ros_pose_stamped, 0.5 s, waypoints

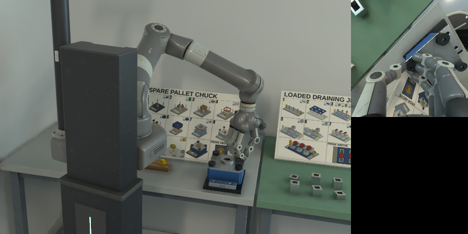R 465 -267 849, -3 1 -100, -83 55 3, 22, tips 0 -20 176, 30 15 176, 0 25 179, -30 15 176. Base. Camera -1125 -732 1575, 85 41 -34, 44 -90 3
pose: {position: {x: 0.4655, y: -0.2670, z: 0.8485}, orientation: {x: 0.474, y: -0.880, z: -0.012, w: 0.009}}
gripper: {position: 0.0216}
thumb: {thumb_x: 0.0000, thumb_y: -0.0196, thumb_z: 0.1756}
index: {index_x: 0.0303, index_y: 0.0152, index_z: 0.1765}
middle: {middle_x: 0.0000, middle_y: 0.0253, middle_z: 0.1788}
ring: {ring_x: -0.0303, ring_y: 0.0148, ring_z: 0.1764}
base: {forward: 0.0000, left: 0.0000, turn_left: 0.000}

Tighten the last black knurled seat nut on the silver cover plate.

pose: {position: {x: 0.4617, y: -0.2682, z: 0.8481}, orientation: {x: -0.048, y: -0.999, z: -0.017, w: -0.001}}
gripper: {position: 0.0066}
thumb: {thumb_x: 0.0000, thumb_y: -0.0165, thumb_z: 0.1744}
index: {index_x: 0.0303, index_y: 0.0171, index_z: 0.1768}
middle: {middle_x: 0.0000, middle_y: 0.0180, middle_z: 0.1769}
ring: {ring_x: -0.0303, ring_y: 0.0167, ring_z: 0.1768}
base: {forward: -0.0001, left: -0.0001, turn_left: 0.000}
